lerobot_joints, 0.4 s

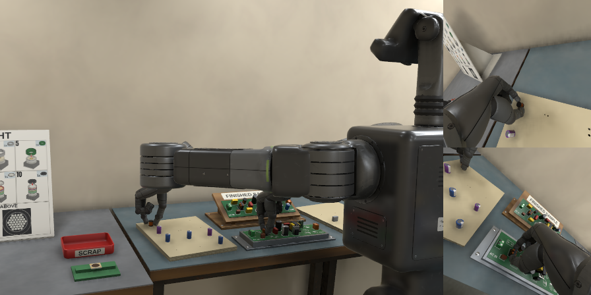R joints 94 0 -101 98 49 -87 103, 448 111 840, 2 -1 -100, 100 1 2, 6, tips 16 32 124, 16 60 126, 7 45 63, -10 43 56, -22 41 51. L joints 87 49 -92 80 48 -78 90, 610 391 829, 0 0 -100, -62 -78 0, 5, tips 15 -33 124, 15 -62 126, 7 -43 74, -10 -40 66, -22 -39 60. Torso joints 232. Camera -658 727 1301, 90 -38 -19, -38 -92 6
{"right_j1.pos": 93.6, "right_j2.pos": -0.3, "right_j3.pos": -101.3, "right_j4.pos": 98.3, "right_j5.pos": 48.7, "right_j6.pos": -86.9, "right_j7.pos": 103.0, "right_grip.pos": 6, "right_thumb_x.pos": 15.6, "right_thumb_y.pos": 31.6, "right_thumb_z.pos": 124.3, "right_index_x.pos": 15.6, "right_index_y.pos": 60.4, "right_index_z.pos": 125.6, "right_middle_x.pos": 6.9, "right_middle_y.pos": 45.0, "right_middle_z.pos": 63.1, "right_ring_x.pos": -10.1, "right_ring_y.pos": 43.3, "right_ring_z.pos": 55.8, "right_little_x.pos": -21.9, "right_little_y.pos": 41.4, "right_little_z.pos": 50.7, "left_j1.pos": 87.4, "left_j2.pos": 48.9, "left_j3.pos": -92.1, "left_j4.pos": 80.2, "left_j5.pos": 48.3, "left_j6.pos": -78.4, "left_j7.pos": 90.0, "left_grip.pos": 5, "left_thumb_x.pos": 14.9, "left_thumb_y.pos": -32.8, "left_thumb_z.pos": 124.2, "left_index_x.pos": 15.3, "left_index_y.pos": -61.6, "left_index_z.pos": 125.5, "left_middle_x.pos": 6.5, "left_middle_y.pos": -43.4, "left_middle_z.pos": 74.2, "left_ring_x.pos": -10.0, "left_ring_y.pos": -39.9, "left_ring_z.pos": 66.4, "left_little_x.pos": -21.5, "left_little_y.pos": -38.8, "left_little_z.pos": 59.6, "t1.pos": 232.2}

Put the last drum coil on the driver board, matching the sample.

{"right_j1.pos": 93.6, "right_j2.pos": -0.3, "right_j3.pos": -101.3, "right_j4.pos": 98.4, "right_j5.pos": 48.7, "right_j6.pos": -87.0, "right_j7.pos": 103.0, "right_grip.pos": 11, "right_thumb_x.pos": 16.6, "right_thumb_y.pos": 28.5, "right_thumb_z.pos": 124.5, "right_index_x.pos": 15.6, "right_index_y.pos": 64.8, "right_index_z.pos": 125.8, "right_middle_x.pos": 6.9, "right_middle_y.pos": 45.0, "right_middle_z.pos": 63.1, "right_ring_x.pos": -10.4, "right_ring_y.pos": 42.7, "right_ring_z.pos": 56.0, "right_little_x.pos": -21.5, "right_little_y.pos": 41.4, "right_little_z.pos": 50.7, "left_j1.pos": 87.4, "left_j2.pos": 48.9, "left_j3.pos": -92.1, "left_j4.pos": 80.2, "left_j5.pos": 48.3, "left_j6.pos": -78.5, "left_j7.pos": 90.1, "left_grip.pos": 0, "left_thumb_x.pos": 14.9, "left_thumb_y.pos": -35.6, "left_thumb_z.pos": 123.6, "left_index_x.pos": 15.5, "left_index_y.pos": -57.8, "left_index_z.pos": 124.8, "left_middle_x.pos": 6.5, "left_middle_y.pos": -43.5, "left_middle_z.pos": 74.4, "left_ring_x.pos": -10.0, "left_ring_y.pos": -40.0, "left_ring_z.pos": 66.4, "left_little_x.pos": -21.1, "left_little_y.pos": -39.3, "left_little_z.pos": 59.3, "t1.pos": 232.2}
